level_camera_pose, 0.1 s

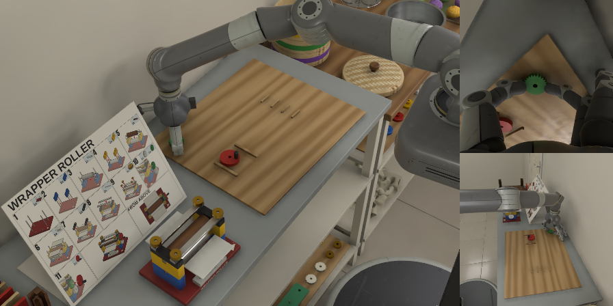R -171 1380 1400, 4 100 0, -13 0 99, 31, tips 0 -30 158, 30 114 165, 0 24 159, -30 114 165. Base. Camera 1397, -1 71 70, 100 2 0
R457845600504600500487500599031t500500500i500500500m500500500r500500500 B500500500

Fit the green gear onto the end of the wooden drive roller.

R457841600503600500487500599016t500509497i500492505m500489495r500492505
